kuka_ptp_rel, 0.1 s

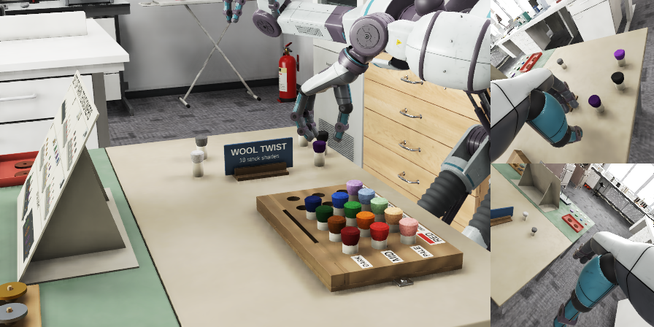R joints 111 83 -24 135 -84 104 -131, 470 -364 1157, 0 0 -100, 100 0 0, 119, tips 21 -14 152, 30 130 154, 6 130 155. L joints 123 61 -77 123 95 -63 1, 634 134 947, 0 0 -100, -48 88 0, 39, tips 21 -28 153, 34 -88 154, 9 -88 155. Torso joints 288. Base. Camera 1621 1328 1366, -52 -80 -30, -83 55 -4

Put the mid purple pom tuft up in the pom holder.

R: PTP_REL {A1 0.03, A2 -0.06, A3 0.00, A4 -0.04, A5 -0.02, A6 0.06, A7 0.00}
L: PTP_REL {A1 0.52, A2 -1.89, A3 -0.45, A4 1.50, A5 -1.91, A6 0.00, A7 3.85}
L: GRIP(39.3)
